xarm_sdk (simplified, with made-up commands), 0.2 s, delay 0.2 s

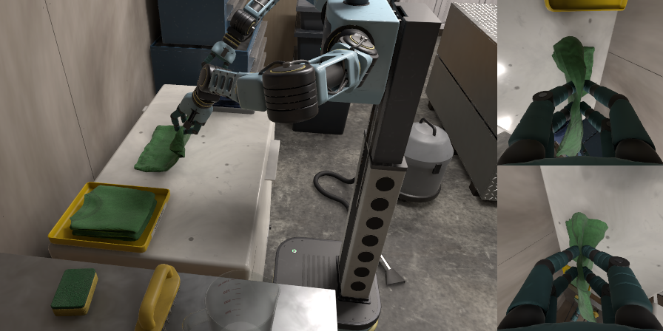R 498 -146 192, 51 34 -79, -84 0 -55, 0, tips 18 -6 133, 19 9 133, -19 6 133, -19 -9 133. L 498 177 191, 52 -33 -79, 84 0 55, 0, tips 19 9 132, 19 -7 132, -19 -11 130, -19 3 131. Base. Camera 193 1132 764, 10 -80 -59, -99 -13 1
right.set_servo_cartesian([498.3, -146.5, 192.4, -145.2, 16.7, -78.6])
right.set_gripper_position(0)
right.move_thumb(18.3, -6.5, 132.6)
right.move_index(18.6, 9.2, 132.7)
right.move_middle(-18.6, 5.9, 133.0)
right.move_ring(-18.6, -9.5, 132.8)
left.set_servo_cartesian([497.7, 177.3, 191.2, 145.3, 16.2, 79.3])
left.set_gripper_position(0)
left.move_thumb(19.2, 8.5, 131.7)
left.move_index(18.6, -6.5, 132.2)
left.move_middle(-18.6, -10.6, 130.4)
left.move_ring(-18.6, 3.1, 131.3)
base.move(0.0, 0.0, 0.0)

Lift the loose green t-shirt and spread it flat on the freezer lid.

right.set_servo_cartesian([463.7, -146.7, 161.6, -144.7, 16.7, -78.5])
right.move_thumb(18.3, 25.2, 110.3)
right.move_index(18.6, -34.0, 97.2)
right.move_middle(-18.6, -38.3, 95.0)
right.move_ring(-18.6, 35.2, 96.8)
left.set_servo_cartesian([463.0, 176.2, 160.9, 145.4, 16.3, 79.2])
left.move_thumb(18.9, -21.5, 112.1)
left.move_index(18.6, 35.1, 97.5)
left.move_middle(-18.6, 28.1, 101.9)
left.move_ring(-18.6, -35.9, 97.3)
